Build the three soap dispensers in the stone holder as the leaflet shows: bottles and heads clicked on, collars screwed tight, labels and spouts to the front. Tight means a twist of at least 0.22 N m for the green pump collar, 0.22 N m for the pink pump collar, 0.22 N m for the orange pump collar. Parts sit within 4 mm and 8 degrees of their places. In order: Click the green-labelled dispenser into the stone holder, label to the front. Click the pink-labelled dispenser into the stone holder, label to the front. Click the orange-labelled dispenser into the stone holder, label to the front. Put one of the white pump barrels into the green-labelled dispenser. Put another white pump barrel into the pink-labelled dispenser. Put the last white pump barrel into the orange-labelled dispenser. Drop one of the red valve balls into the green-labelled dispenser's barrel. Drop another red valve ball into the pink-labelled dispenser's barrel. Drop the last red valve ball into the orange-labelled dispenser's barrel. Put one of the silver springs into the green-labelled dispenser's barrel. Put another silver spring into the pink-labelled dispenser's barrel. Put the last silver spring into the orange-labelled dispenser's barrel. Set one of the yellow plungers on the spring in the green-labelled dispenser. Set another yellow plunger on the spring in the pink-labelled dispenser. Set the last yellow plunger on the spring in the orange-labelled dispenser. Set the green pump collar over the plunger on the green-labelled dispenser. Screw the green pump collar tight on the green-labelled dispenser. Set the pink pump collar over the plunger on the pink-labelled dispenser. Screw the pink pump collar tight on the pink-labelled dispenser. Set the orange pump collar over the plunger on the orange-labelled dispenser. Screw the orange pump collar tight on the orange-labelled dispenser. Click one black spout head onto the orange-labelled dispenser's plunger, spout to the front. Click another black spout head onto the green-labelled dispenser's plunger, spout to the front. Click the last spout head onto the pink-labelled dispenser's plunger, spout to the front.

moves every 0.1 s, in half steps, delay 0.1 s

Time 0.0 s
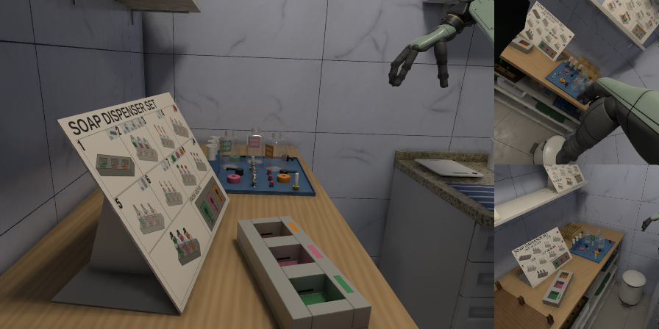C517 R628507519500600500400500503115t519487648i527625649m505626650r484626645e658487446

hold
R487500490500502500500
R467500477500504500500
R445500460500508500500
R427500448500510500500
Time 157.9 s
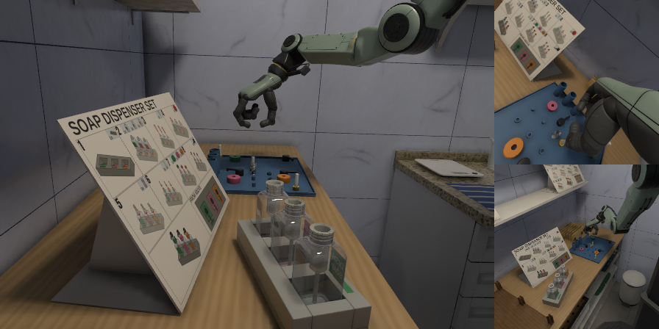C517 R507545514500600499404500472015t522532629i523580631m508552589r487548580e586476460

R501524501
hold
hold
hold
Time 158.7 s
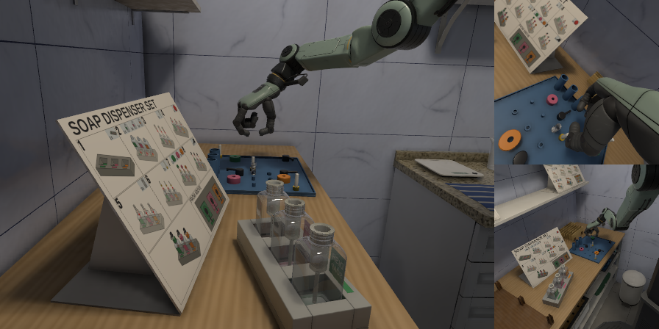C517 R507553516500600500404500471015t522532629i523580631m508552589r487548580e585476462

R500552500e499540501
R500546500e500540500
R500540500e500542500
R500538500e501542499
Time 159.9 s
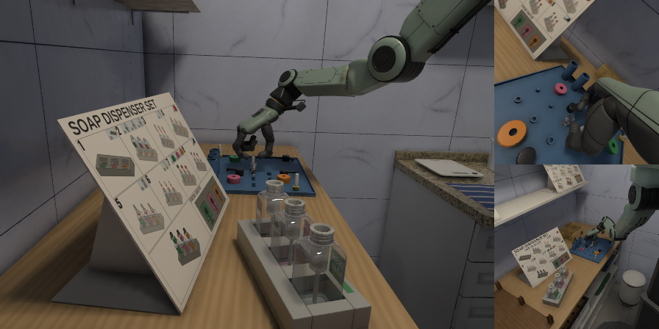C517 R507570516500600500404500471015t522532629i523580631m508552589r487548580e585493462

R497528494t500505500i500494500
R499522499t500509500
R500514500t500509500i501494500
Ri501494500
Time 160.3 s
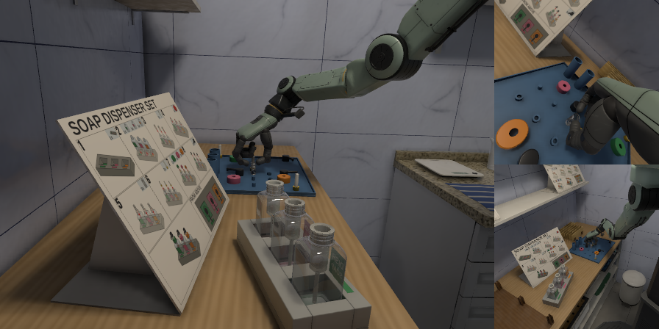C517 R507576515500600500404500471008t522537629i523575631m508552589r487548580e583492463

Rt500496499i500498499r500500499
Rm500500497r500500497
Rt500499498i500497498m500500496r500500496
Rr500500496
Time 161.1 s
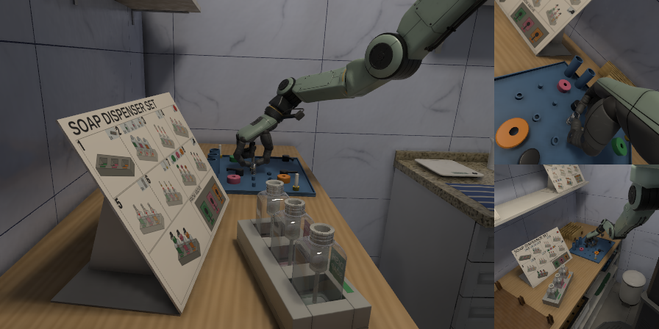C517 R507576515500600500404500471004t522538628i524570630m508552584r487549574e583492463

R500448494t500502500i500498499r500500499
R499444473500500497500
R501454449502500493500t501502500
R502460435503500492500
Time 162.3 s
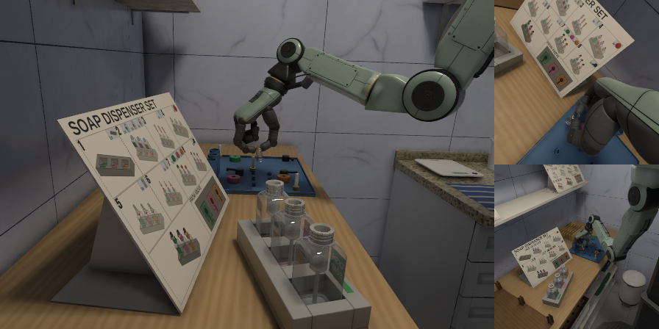C517 R509553472514599505405514472003t522538628i524570630m508552583r487549573e595510432

R502474394500500489500
R503472393502500490500
R503472393502500490500
R502472394500500489500
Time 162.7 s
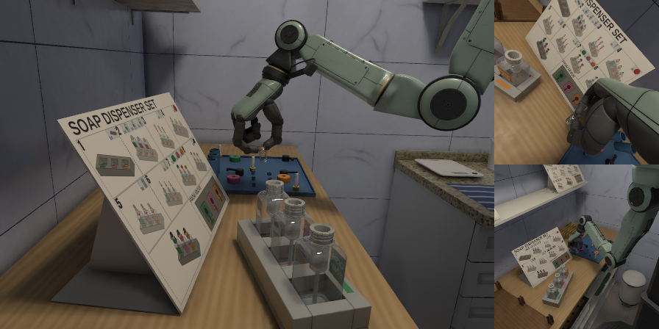C517 R510547449521597507406522473003t522538628i524570630m508552583r487549573e597513422

R502474394500500489500
R503474395502500490500
R503472395503500489500
R503474395502500487500
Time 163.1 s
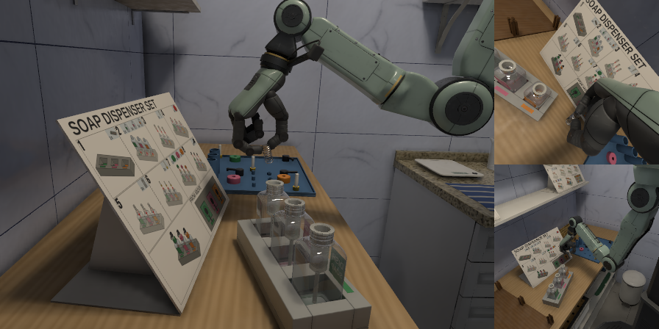C517 R511541426528595509408530473003t522538628i524570630m508552583r487549573e596513416

R503482398500500489500
R501496411500500492500
R500520448
R501534480
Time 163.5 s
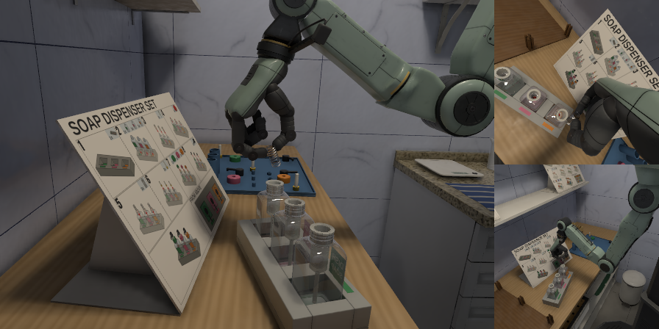C517 R512537404536593511411538474003t522538628i524570630m508552583r487549573e592512410

R501524499
R500508503
hold
hold
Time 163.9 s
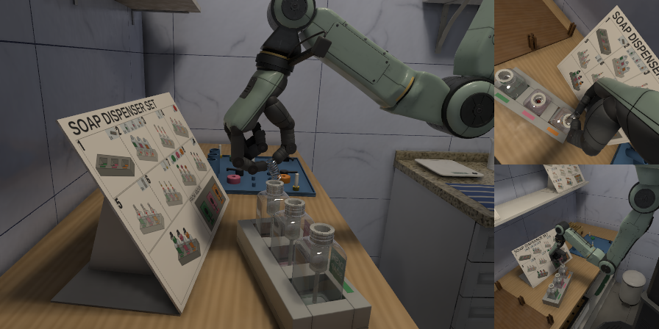C517 R512542402536593511411538474003t523538628i524570630m508552583r487549573e594513409

R499504501501500499500
R498506504
R497508506500498497500
R497508506
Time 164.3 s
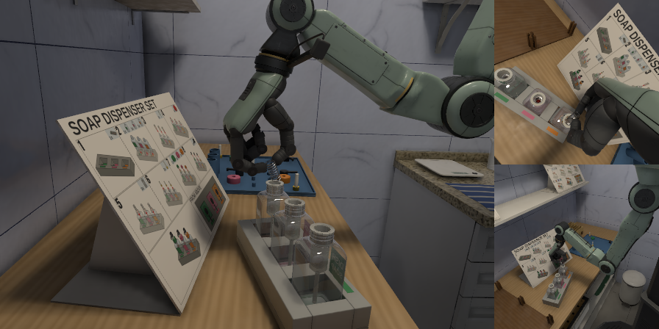C517 R512542402537592511411539474003t523538628i524570630m508552583r487549573e594513409

R498508504501500499500
R499508501
R496508498
R493506498499500501500
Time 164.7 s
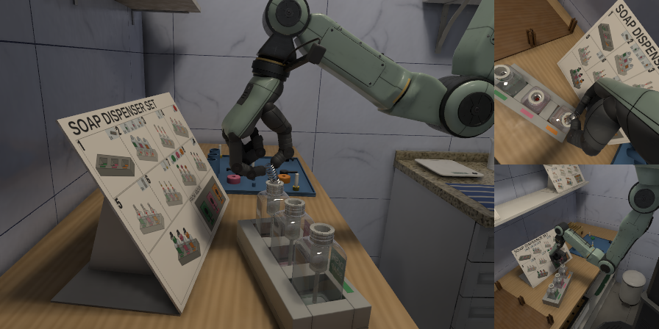C517 R511544403538592512412540474003t523538628i524570630m508552583r487549573e594513409

R497502500495500515500
R506502503492500529500
R514502503489500535500i500498500
R517504503489500535500t500501500
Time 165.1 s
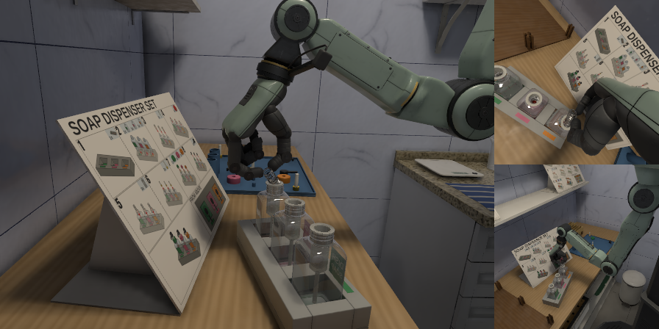C517 R510546403528596509408529473002t523540628i525569630m508552583r487549573e600514410

R514506503489500535500i500501501m500500507r500499507
R511510503489500532500
R507512502494500520500t500503501
R504512502498502507500
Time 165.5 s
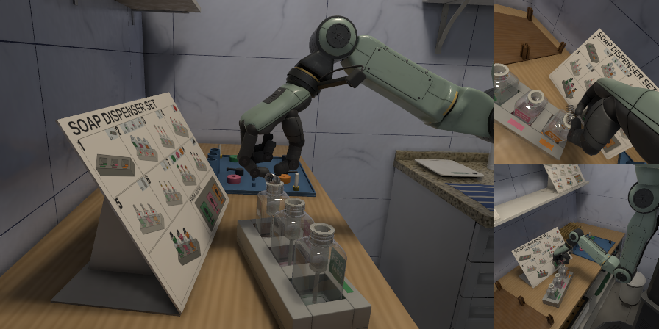C517 R512547403503600501404503471001t523540628i525569630m508552588r487548578e619517410

R500508500
Rt500503500
hold
Rt500504499
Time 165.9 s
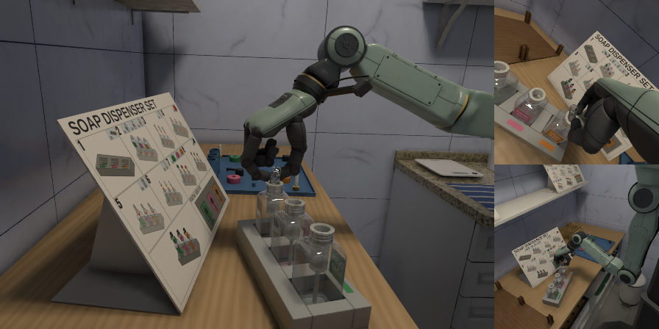C517 R512548403499600500404499472001t522541630i525569631m508552589r487548580e622517410

Rt500504498
Rt500504498
R500500500
Rt501504498
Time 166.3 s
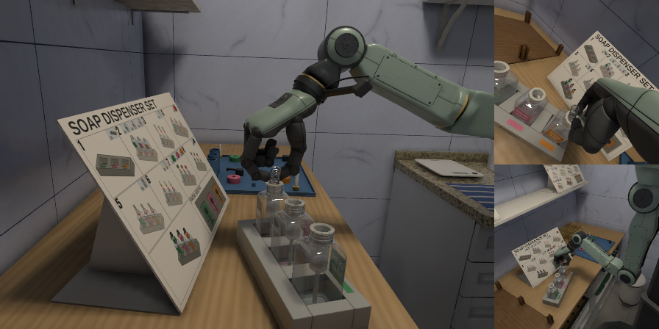C517 R512548403499600500404499472000t521542630i525570631m508552589r487548580e622517410

R499500499t501501498i499504500
Rt501496498i498508500
Rt501491499i498511500
Rt501489501
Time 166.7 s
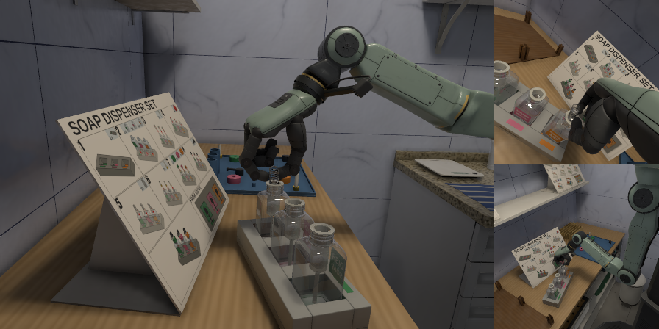C517 R513548403499600500404499472002t522542628i524574631m508552589r487548580e622517410

Rt500493501i500503500
hold
hold
hold
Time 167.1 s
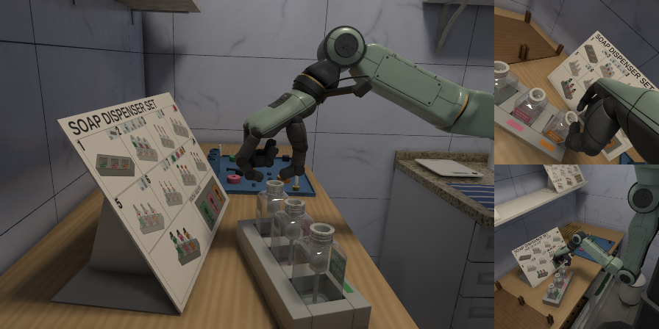C517 R512548403499600500404499472015t522532628i523581631m508552589r487548580e622517410

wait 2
R500474500
R503452506500502500500t500501500i500498500
R510456534500512500500i500498499
R519474564500522500500t500502500i500497499m500500497r500500497
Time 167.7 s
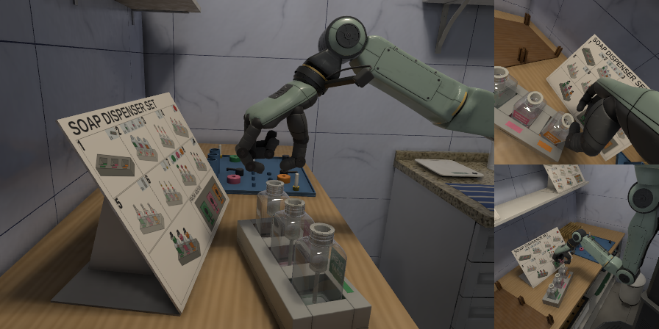C517 R512543404499600500404499473015t522532628i523580631m508552589r487548580e620517410

R527500584499528499500t500502500i500499500m499500500r499500500
R530520593499530499500i500498500m500500499r500500499
R531530594501530499500i500500501m500500502r500500502
R530530593503530500500
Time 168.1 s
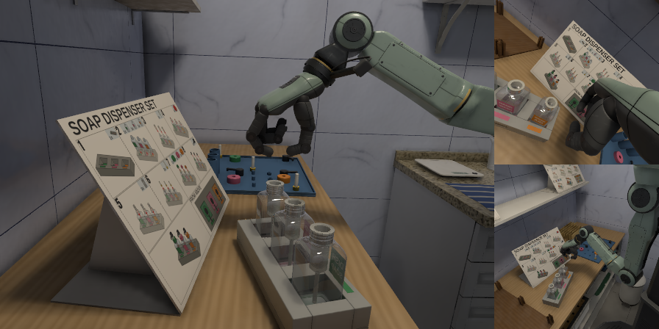C517 R518542420499600499400499491012t522534629i523578630m508552588r486548579e625517409

R529530594501530499500i500501500r500500501
R530530596501528499500
R530530596501528499500
R530532596503530500500
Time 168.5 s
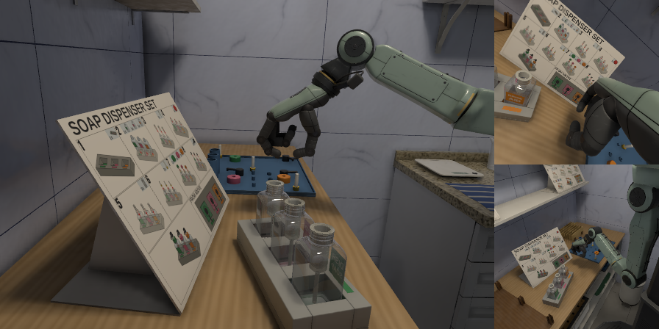C517 R524548441500600499401500513012t522535629i523578631m508552590r486548580e629517407

R530532596503530500500
R531530594501530499500
R531530594503530497500
R528530594503530497500
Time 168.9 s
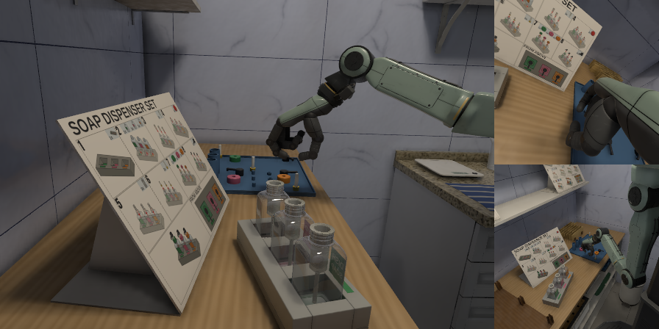C517 R531555462499600499406500535012t522534629i523578631m508552590r486548580e628517406

R526534588503528500500
R523540577503526500500
R517544547501518499500
R507540519
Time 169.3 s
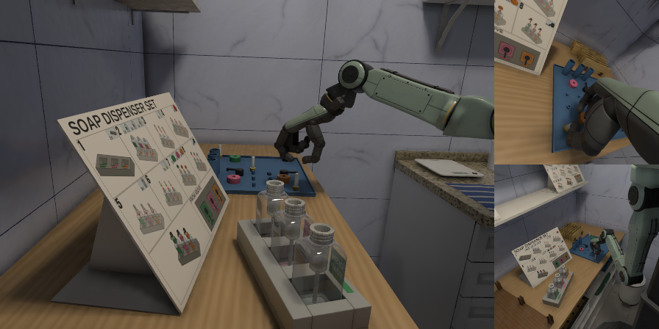C517 R537562481500600499416500554012t522534629i523578631m508552590r486548580e625517408

R501524504503502500500
R499508501
hold
hold
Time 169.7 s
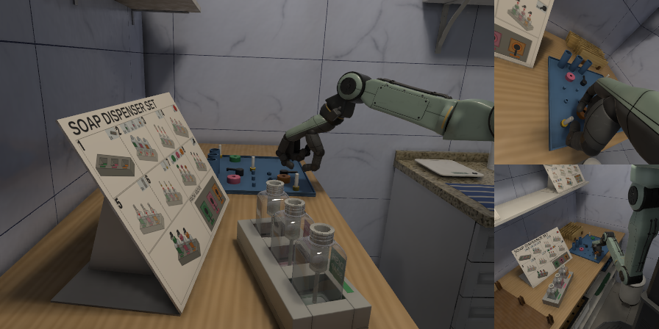C517 R538568483500600500418500557012t522534629i523578631m508552590r486548580e624517408

R496514498
R493526498t500502500i500498500
R496528498t500505500i500495500
R500524500
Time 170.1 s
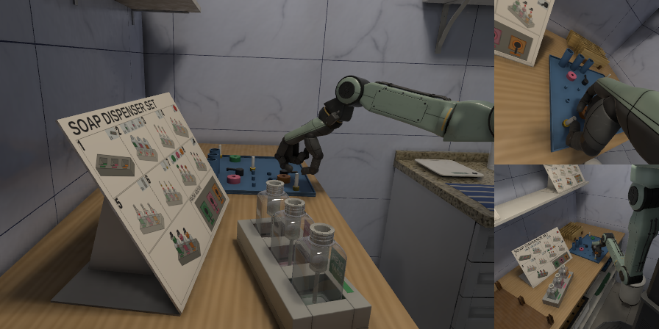C517 R537571483500600500418500557011t522535629i523578631m508552590r486548580e624517408

R500514500i501495500
R500504500i501495500
Rt500501500i501495500
Rt500501500i500495500
